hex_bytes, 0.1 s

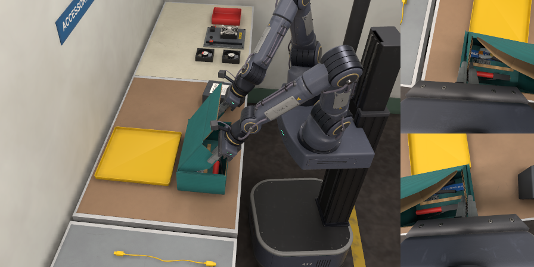R 68 1034 1271, -54 84 7, 20 5 98, 3. L 36 1034 1015, -54 84 7, 5 -4 100, 3. Base. Camera 1199, 0 67 74, 100 0 0

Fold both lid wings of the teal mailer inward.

7987FE8417FD8E680AF657A47FC8377E18CA7F4F688017FF7FE
